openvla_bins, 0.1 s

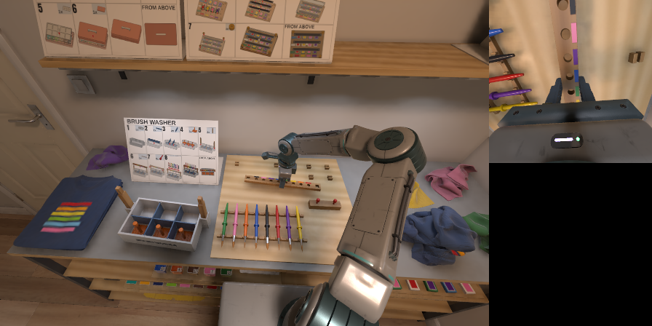R 167 85 950, -1 69 72, 15 -71 68, 31. Base. Camera 803, 0 -70 -72

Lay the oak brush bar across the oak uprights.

120 125 120 130 136 140 50 128 128 128
